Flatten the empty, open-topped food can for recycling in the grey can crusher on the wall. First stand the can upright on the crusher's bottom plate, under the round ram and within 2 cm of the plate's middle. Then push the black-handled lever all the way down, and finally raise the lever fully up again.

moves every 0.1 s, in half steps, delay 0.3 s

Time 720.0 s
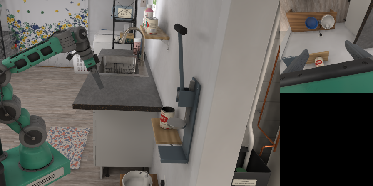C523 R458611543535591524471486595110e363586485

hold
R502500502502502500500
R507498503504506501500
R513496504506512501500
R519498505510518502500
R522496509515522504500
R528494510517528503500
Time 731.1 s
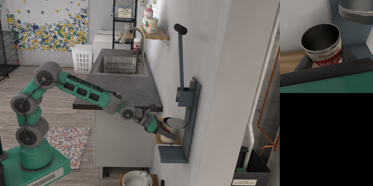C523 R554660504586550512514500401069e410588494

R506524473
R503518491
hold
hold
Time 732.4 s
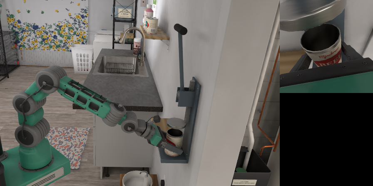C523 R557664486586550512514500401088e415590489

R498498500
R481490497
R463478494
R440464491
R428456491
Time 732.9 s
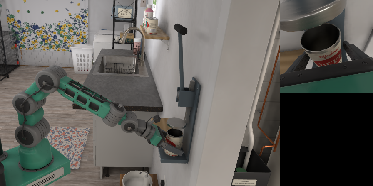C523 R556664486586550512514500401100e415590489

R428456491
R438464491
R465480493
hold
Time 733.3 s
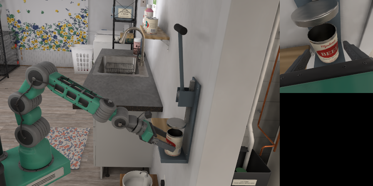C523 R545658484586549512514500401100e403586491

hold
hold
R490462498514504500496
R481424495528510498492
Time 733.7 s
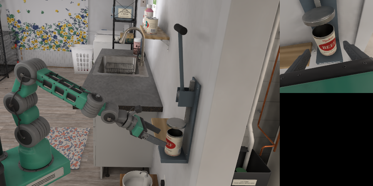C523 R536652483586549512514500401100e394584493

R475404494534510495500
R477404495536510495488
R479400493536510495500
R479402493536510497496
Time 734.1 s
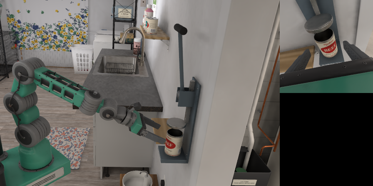C523 R534644483587547514510510401100e390584494

R481404493536510497500
R483400493536512495496
R481402493536512495500
R483402493538510494496
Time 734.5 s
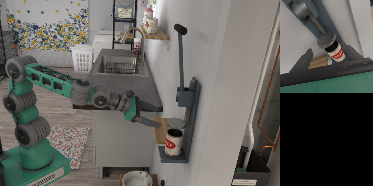C523 R529623481590540518503536407084e383583497

R485402492538510494500
R487400492536512495497
R489400492536512495500
R491402493536510495497
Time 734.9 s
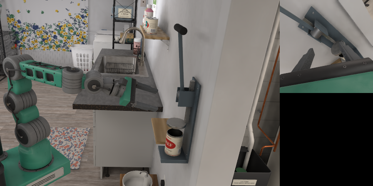C523 R525602480593531520498560420076e379582499

R495402491538510494500
R495404493536512495500
R499402492536512495500
R501398492538512494495
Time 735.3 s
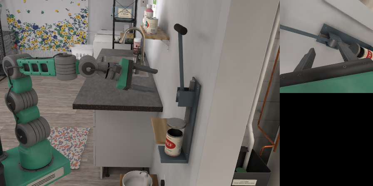C523 R522580478596522519494579439070e378582501

R504402489538512494500
R509404493535510493500
R521404493535510493500
R537408492536512495497
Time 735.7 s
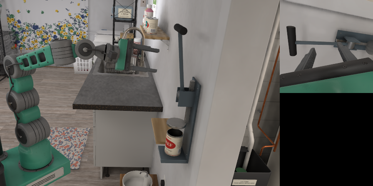C523 R522559476598514516493593464065e380581500

R564428496528510496500
R583450501519506495500
R588474505
R578494504504502497500
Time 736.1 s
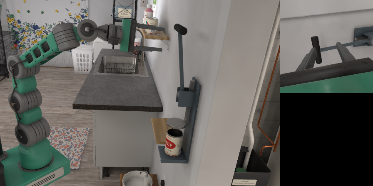C523 R526538474599507510494599490062e387579495

R557500503
R543502504
R523500503
R506500501
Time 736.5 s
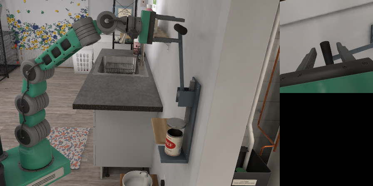C523 R543532475600505508495600500062e404581488

hold
hold
hold
hold
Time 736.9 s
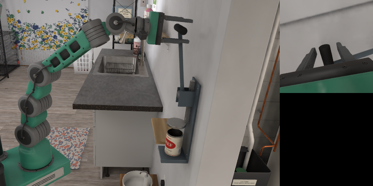C523 R549532476600504507496600500062e409583487

R500500500500500500460
R500500500500500500460
R500500500500500500460
R500500500500500500460
R500500500500500500460
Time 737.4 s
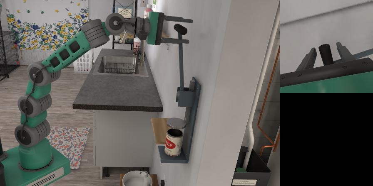C523 R549532476600504507496600500062e409583487

R500500500500500500460
hold
hold
R488506500500500502500
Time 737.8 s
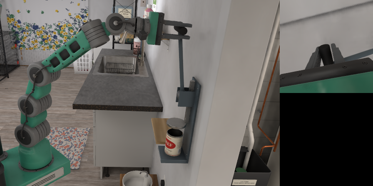C523 R549531475600503507497600500028e409583487

R465510499499500506500
R439520497500500512500
R420530496498500516500
R415538497498500516500
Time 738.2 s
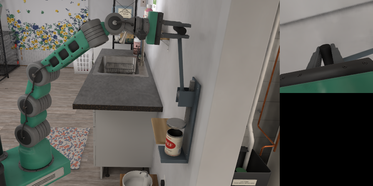C523 R548532475600504507496600500028e408582487

R412546495499502518500
R418554496499502518500
R425558497498500516500
R429566497498500516500
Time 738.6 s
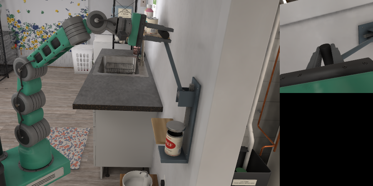C523 R530538475599513508487599500028e394580491

R435572496498500514500
R439576497498502514500
R445578496500502512500
R447586496500500512500
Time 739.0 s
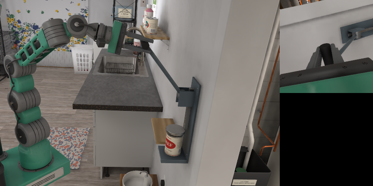C523 R513549474597522508478598499028e380580499

R455586497500500510500
R461586498500500510500
R465588497500500510500
R471590498499500508500
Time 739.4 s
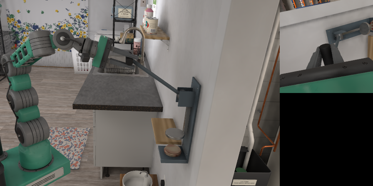C523 R500566474596528507472596499028e371583511

R477590497
R482594499
R488594498499500506500
R496594499
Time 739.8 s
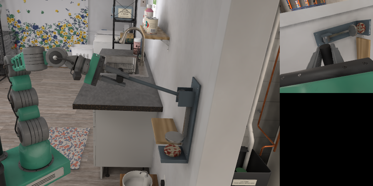C523 R493585473595531507469595499028e367587521

R502596500500500502500
R508594499
R516594500500500500500
R522588501
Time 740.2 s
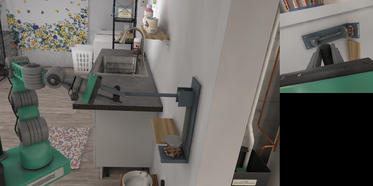C523 R491605473595532507468595499028e365591526

R526582500500500498500
R526570500500500498500
R522556501500500498500
R518542499
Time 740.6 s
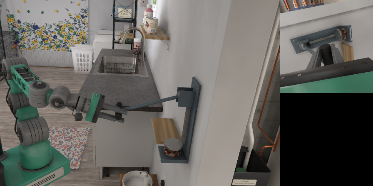C523 R494624474595530507470595499028e363592524

R514532500
R508520499
hold
hold
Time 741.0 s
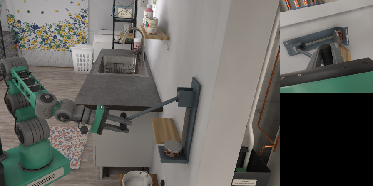C523 R499635474596527507473596499028e365590517

R492486499
R479462497499500504500
R465426497499500504500
R461404498498500502500
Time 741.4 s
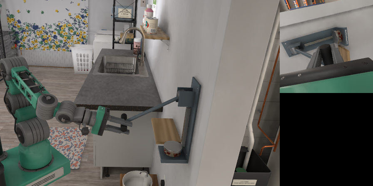C523 R500636474596527507473596499028e365590516

R469394499500500502500
R477388497
R490386498500502498500
R500384498
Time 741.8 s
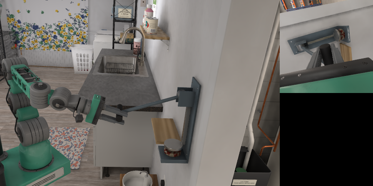C523 R493622474594533508467594499028e363592523

R510384498
R516386500
R526386500
R536388500499500492500
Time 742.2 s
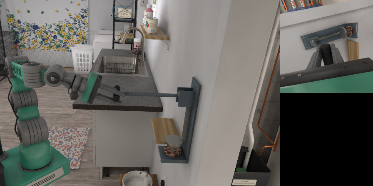C523 R490599473594534507466594499028e365591526

R543394502501500492500
R549396501500500490500
R559398501500500488500
R563402502500500486500
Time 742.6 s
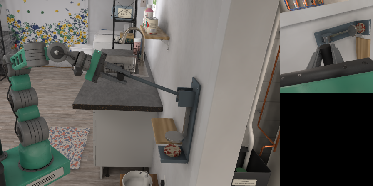C523 R495577474594533507467594499028e368586518

R569410504500500486500
R577414502500500486500
R582422504500500484500
R587428503501500482500
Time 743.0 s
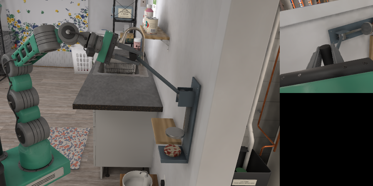C523 R508557474596528507472596499028e374581506

R592436504501498482500
R596444504501498480500
R594456504501500480500
R585464503501500482500
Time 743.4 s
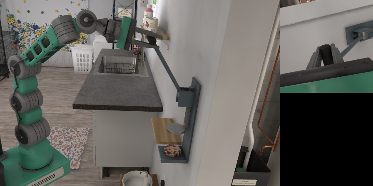C523 R525542475598520507480598499028e387579495

R569476504500500486500
R551484502500498490500
R537488502
R531492501499500494500
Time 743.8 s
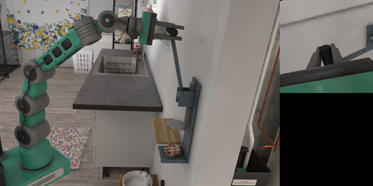C523 R544533475599508507492600500028e403581488

hold
R504496501
hold
hold
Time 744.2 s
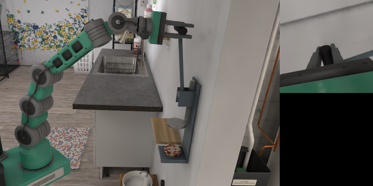C523 R551532475600504507496600500028e412584486

R504498499500500500524
hold
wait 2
R500502500
R498500500
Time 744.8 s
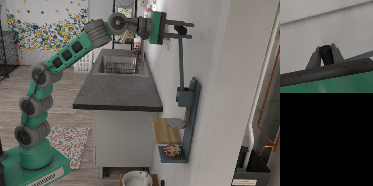C523 R551531476600503507497600500034e412583486

R488500500500500500514
R467500497
R437498496500500500523
R412502495
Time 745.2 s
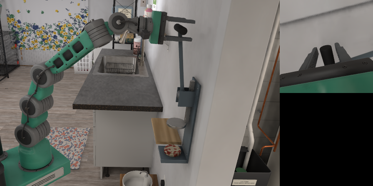C523 R552531476600504507496600500056e412584486

R402510493500500500521
R404512493
R422512494500498502508
R445510496
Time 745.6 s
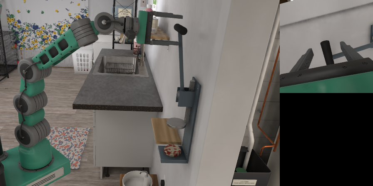C523 R537532475600503507497600500087e399580490

R467506497
hold
R500500500
hold
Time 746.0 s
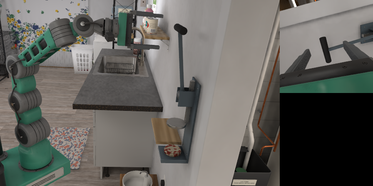C523 R521534473600503508497600500100e384580497

hold
hold
hold
hold
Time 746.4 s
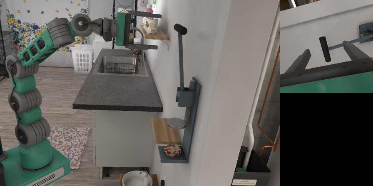C523 R521534473600503508497600500100e383580497

hold
hold
hold
hold
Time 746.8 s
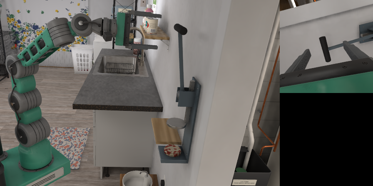C523 R521534473600503508497600500100e383580497

hold
hold
hold
hold
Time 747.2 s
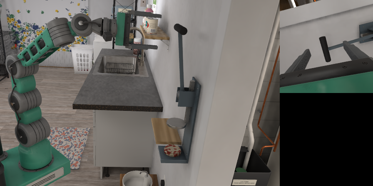C523 R521534473600503508497600500100e383580497

done
